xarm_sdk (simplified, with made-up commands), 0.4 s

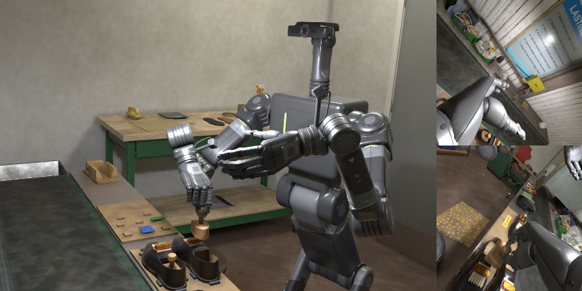R 471 -27 189, 0 3 -100, 21 98 3, 8, tips 16 32 125, 16 65 126, 6 45 63, -10 43 56, -22 42 51. L 589 213 445, 24 -96 -12, -92 -26 29, 96, tips 15 12 123, 21 -106 124, 4 -106 125, -13 -107 122, -28 -104 102. Base. Camera 1312 908 688, -67 -70 -24, -73 68 4
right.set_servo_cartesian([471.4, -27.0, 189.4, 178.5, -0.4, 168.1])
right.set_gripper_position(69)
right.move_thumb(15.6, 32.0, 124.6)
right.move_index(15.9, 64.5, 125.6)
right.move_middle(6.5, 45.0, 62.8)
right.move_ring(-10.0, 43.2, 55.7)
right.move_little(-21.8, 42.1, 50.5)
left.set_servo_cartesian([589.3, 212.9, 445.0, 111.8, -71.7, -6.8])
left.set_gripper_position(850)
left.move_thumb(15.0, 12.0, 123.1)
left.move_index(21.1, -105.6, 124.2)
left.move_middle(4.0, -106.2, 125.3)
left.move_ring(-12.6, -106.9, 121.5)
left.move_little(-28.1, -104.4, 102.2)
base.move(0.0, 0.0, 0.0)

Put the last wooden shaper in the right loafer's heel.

right.set_servo_cartesian([479.8, 10.6, 171.9, 178.3, -0.4, 179.3])
right.set_gripper_position(0)
right.move_thumb(17.8, 49.0, 119.5)
right.move_index(17.6, 48.1, 120.5)
right.move_middle(6.5, 45.0, 62.7)
right.move_ring(-10.1, 43.5, 55.5)
right.move_little(-21.4, 42.1, 50.4)
left.set_servo_cartesian([589.2, 213.2, 444.7, 112.0, -71.7, -7.0])
base.move(-0.3, -0.1, 0.0)
